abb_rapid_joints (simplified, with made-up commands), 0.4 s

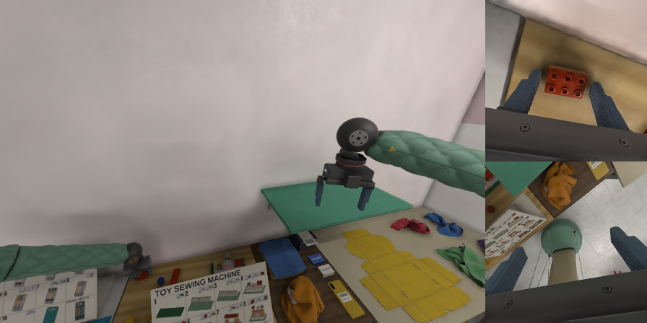R joints 94 53 -74 124 -77 105 -107, 610 -197 581, 0 0 -100, 0 -100 0, 110. L joints 68 74 -109 97 62 -46 70, 635 632 20, 18 11 -98, 53 -85 0, 64. Torso joints 854. Base. Camera 155 19 874, 92 16 -35, 17 -99 0
T_ROB_R: MoveAbsJ [94.0,52.6,-73.7,123.8,-77.2,104.6,-106.8], v10, fine, tool0;
T_ROB_R: g_MoveTo 110.0;
T_ROB_L: MoveAbsJ [68.1,74.5,-108.7,96.7,62.4,-46.1,69.8], v10, fine, tool0;
T_ROB_L: g_MoveTo 64.2;
Set_torso [854.4];
Set_base [0.0,0.0,0.0];

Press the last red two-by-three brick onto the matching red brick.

T_ROB_L: MoveAbsJ [68.1,74.5,-108.7,96.6,62.6,-46.1,69.5], v10, fine, tool0;
T_ROB_L: g_MoveTo 34.2;
Set_base [-0.1,0.0,0.0];
